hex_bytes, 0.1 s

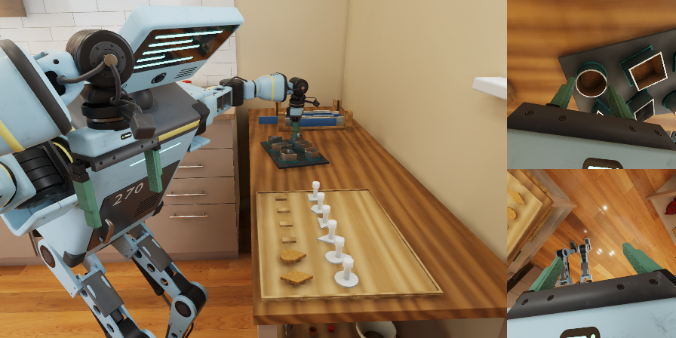R -199 253 470, 0 100 0, -50 0 -87, 110. L 182 488 1518, -1 100 1, -24 1 -97, 58. Base. Camera 549, -1 40 92, 100 2 0

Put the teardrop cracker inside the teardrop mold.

8008008008008008000007FE7FF7A7800800800784800800800
